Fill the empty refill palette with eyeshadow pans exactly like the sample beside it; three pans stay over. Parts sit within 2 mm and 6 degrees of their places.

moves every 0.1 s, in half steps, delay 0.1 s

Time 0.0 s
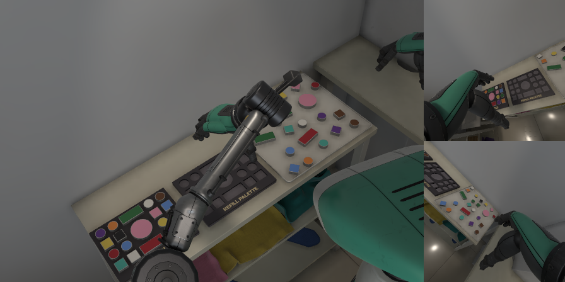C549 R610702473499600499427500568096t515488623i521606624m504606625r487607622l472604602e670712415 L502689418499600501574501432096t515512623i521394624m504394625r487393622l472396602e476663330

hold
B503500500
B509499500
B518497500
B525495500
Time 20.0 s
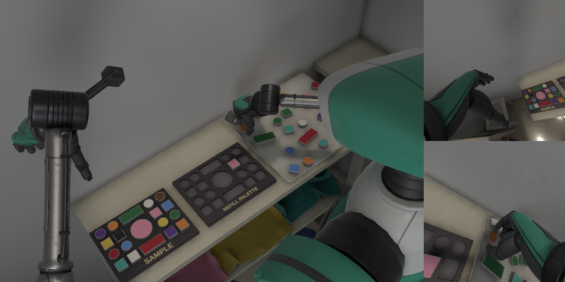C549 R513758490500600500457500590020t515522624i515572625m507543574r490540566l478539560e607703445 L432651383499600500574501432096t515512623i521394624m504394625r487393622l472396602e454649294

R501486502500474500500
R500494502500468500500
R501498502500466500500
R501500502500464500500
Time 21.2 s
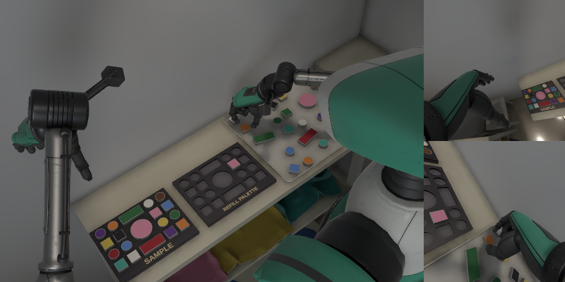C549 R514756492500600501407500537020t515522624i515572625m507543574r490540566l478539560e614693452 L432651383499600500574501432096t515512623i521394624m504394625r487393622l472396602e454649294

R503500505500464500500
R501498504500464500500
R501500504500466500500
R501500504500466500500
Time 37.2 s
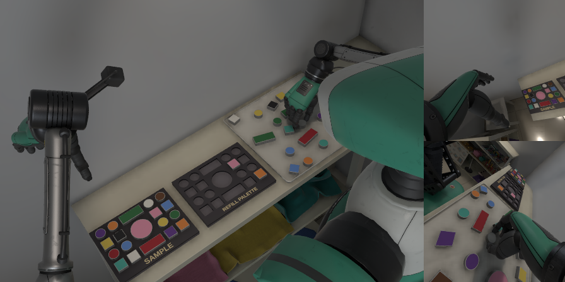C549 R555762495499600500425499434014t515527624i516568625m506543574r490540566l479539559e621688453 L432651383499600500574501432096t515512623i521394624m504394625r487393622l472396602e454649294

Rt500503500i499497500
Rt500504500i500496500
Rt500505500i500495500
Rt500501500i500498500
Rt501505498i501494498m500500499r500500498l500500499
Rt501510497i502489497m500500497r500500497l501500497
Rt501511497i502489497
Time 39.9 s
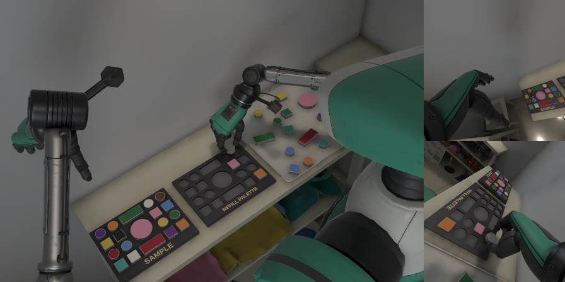C549 R500755469500600500419499442011t515529624i516566625m507545563r490542556l478542550e593694452 L432651383499600500574501432096t515512623i521394624m504394625r487393622l472396602e454648294

R495514497
R500504500
hold
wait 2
R500504500
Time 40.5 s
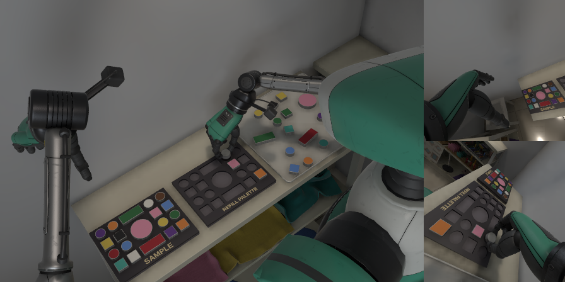C549 R498758468499600500419499442011t515529624i516566625m507545563r490542556l478542550e591696451 L432651383499600500574501432096t515512623i521394624m504394625r487393622l472396602e454648294

R500510498
R500512498
R500510500
Rt502511498
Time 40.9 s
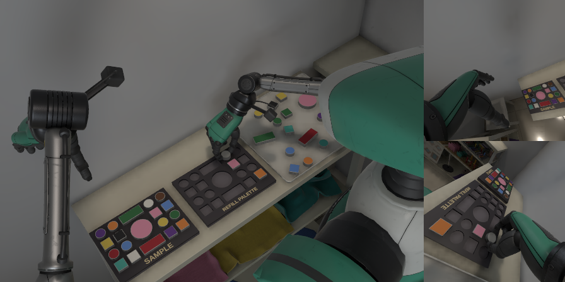C549 R498760468499600500419499442011t515529624i516566625m507545563r490542556l478542550e591696450 L432651383499600500574501432096t515512623i521394624m504394625r487393622l472396602e454648294

hold
hold
hold
hold
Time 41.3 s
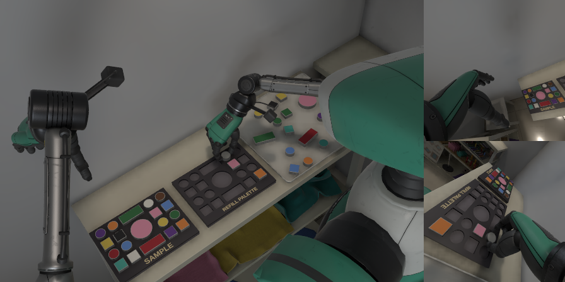C549 R498761468499600500419499442011t516529624i516565625m507545563r490542556l478542550e590696450 L432651383499600500574501432096t515512623i521394624m504394625r487393622l472396602e454648294

Rt500505499i500495499
Rt499500500i500499500
Rt500499500i500501500
Rt500499500i500502500
Rt500498500i500502500
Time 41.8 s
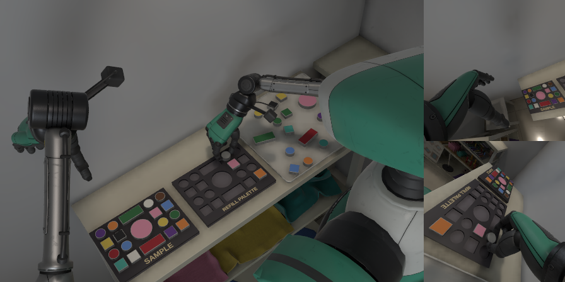C549 R498761468499600500419499442013t516527625i515566626m507545563r490542556l478542550e590696450 L432651383499600500574501432096t515512623i521394624m504394625r487393622l472396602e454648294

Rt500498500i500503500
hold
Ri501503500
Rt500499500m500500501
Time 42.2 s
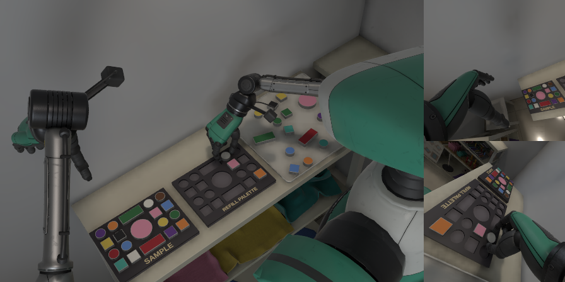C549 R498761468499600500419499442017t516525625i515569625m507545563r490542556l478542550e590696450 L432651383499600500574501432096t515512623i521394624m504394625r487393622l472396602e454648294

Rt500499500i499500500m500499505r500498503l500499501
R500498498i499499500m500500506r500498506l501498505
Rm500500506r500499505l500498504
R500494500m500500506r500500503l501499506
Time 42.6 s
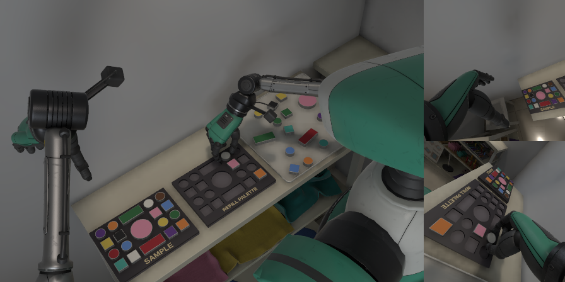C549 R498761468499600500419499442018t515524625i515570625m507544568r490540560l479540553e590696450 L432651383499600500574501432096t515512623i521394624m504394625r487393622l472396602e454648294

R500486500r500500502l500499504
R502478500500504500500m500499504r500500502l501500504
R504472499500506500500m500500502r500500502l500500502
R514474495500512500500t500498500i500502500r500500502l500500502
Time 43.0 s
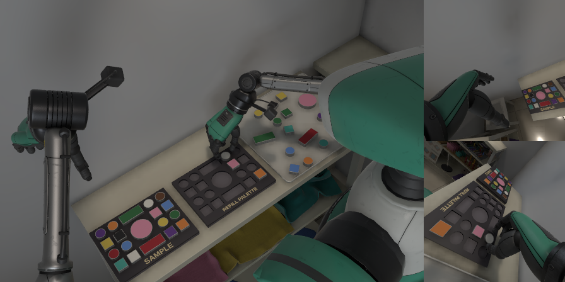C549 R498757468499600500418499443017t515524625i515570625m507543573r490541563l479539558e592696451 L432651383499600500574501432096t515512623i521394624m504394625r487393622l472396602e454648294

R529478491500522500500r500500502
R547484485500532500500r500500502e582488511
R563490479498536500500
R575494474498536500500
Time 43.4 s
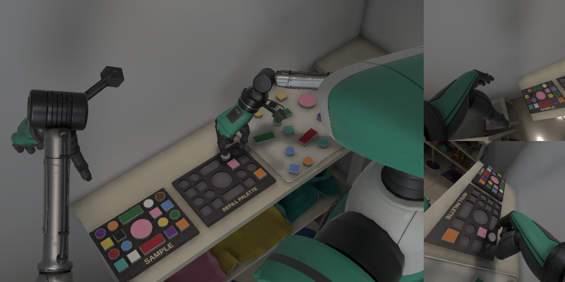C549 R506753466499600501409500460020t515523625i515572625m507544574r490541565l478539560e603694452 L432651383499600500574501432096t515512623i521394624m504394625r487393622l472396602e454649294

R581496473500536502500
R584498472498536501500
R584498470498536500500
R582498471498536500500
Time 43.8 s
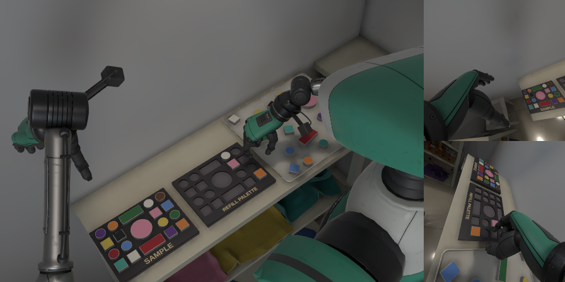C549 R523753460499600501401499486020t515522625i515572625m507544574r490541566l478539560e626687452 L432651383499600500574501432096t515512623i521394624m504394625r487393622l472396602e454649294

R579498473498536500500
R570504475498536500500
R557510479498534500500
R539516485498528500500
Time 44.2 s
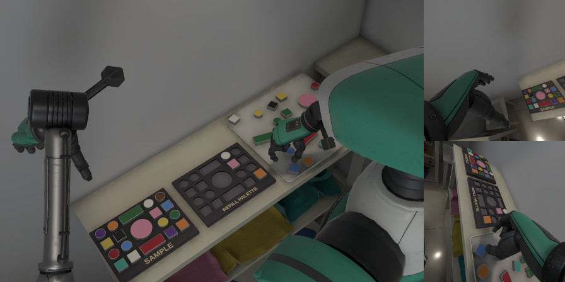C549 R540753455499600501401499513020t515522625i515572625m507544574r490541566l478539560e641674449 L432651383499600500574501432096t515512623i521394624m504394625r487393622l472396602e454649294

R523520491498518500500
R510518494498510500500
hold
hold
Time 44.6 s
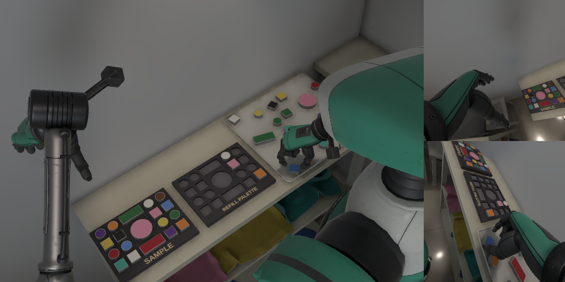C549 R544757453499600500403499525020t515522625i515572625m507544574r490541566l478539560e644671448 L432651383499600500574501432096t515512623i521394624m504394625r487393622l472396602e454649294

hold
R500500500
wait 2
R502508507500502500500
R505516512
R504518509
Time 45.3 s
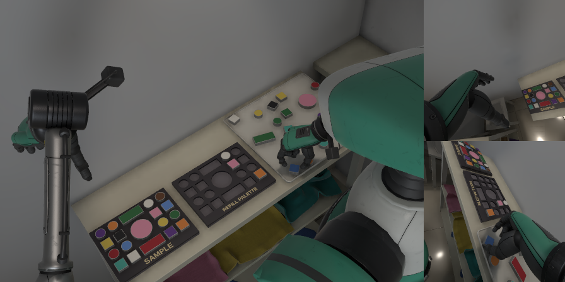C549 R544758454500600501403500525020t515522625i515572625m507544574r490541566l478539560e644672448 L432651383499600500574501432096t515512623i521394624m504394625r487393622l472396602e454649294

R501516504t500502500i500497500
R500514502t500505499i500496499l501500499
R498512500t500502500i500498500l501500500
R498508500
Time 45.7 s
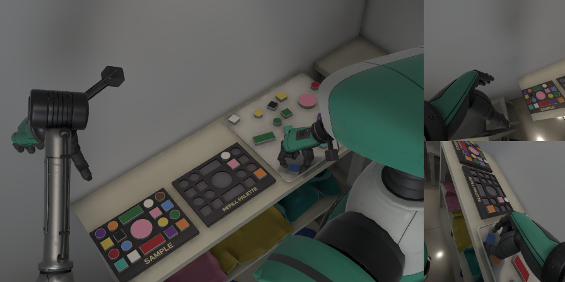C549 R544762455500600500403500526018t515524625i515570625m507544574r490541566l479539560e643674447 L432651383499600500574501432096t515512623i521394624m504394625r487393622l472396602e454649294

R498506501
Rt500499500
Rt500499500
hold
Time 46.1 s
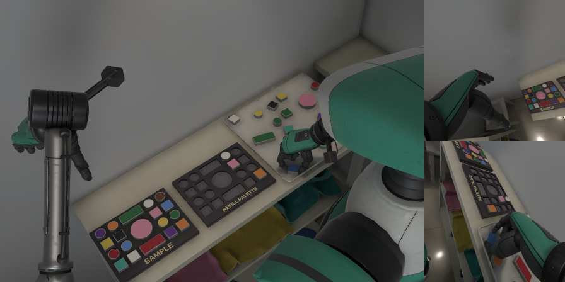C549 R544763455500600500403500526016t515525624i515570625m507544574r490541566l479539560e643676447 L432651383499600500574501432096t515512623i521394624m504394625r487393622l472396602e454649294

Rt500504500i500495500
hold
Rt500505500i500495500
Rt500501499i500498499
Rt500505498i500494498m500500499r500500499l500500499
Rt500510497i501490497m500500497r500500497l500500497
R500494500t501512497i502489497
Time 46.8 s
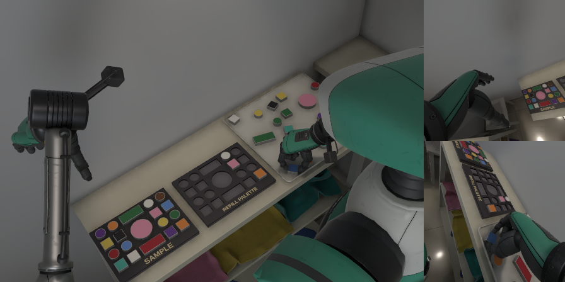C549 R544763455500600500403500526013t515527624i515566625m507544574r490541566l479539560e643676447 L432651383499600500574501432096t515512623i521394624m504394625r487393622l472396602e454649294

R500486500m500500497r500500497
R500478500500502500500m500500497r500500497l501501497
R498470501500506500500m500500497
R487470503500512500500m500500497r500500497
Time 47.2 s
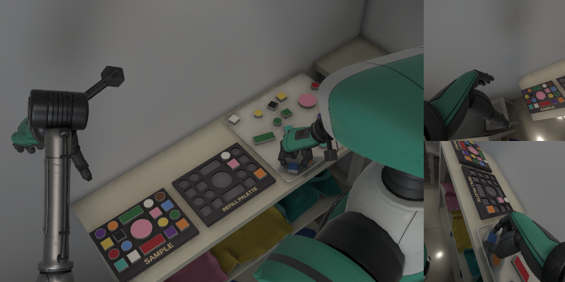C549 R544760455500600500404499526011t515528624i516565625m507544570r490541562l479539556e643674448 L432651383499600500574501432096t515512623i521394624m504394625r487393622l472396602e454649294

R473474508500522500500m500500497r500500497l500500498
R457482514500530500500
R442490518500534500500m500500497r499501497l500500498
R431494521502536500500e447584490
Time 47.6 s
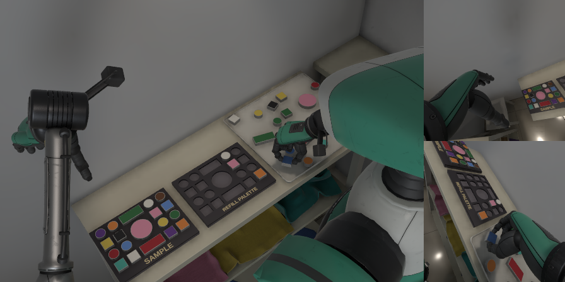C549 R539755457500600500409500541011t515528624i516565625m507544566r491540559l479540553e642678447 L432651383499600500574501432096t515512623i521394624m504394625r487393622l472396602e454649294

R426498522502536499500
R424500524500534498500m500501498r500501499l500501499
R426500522500536500500
R435500520502534500500
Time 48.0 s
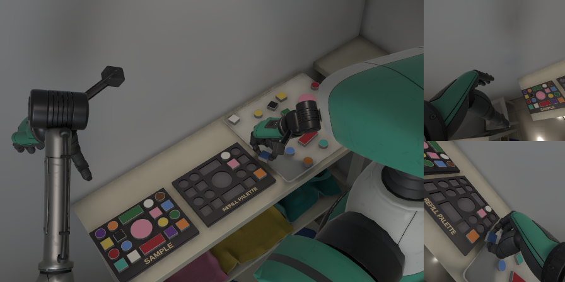C549 R523755462500600500422500563011t515528624i516565625m507544564r490541557l479540552e628696445 L432651383499600500574501432096t515512623i521394624m504394625r487393622l472396602e454649294

R447504515502532500500r500502499l500501499
R462510511502526500500
R478518505502518500500
R491516502502510500500
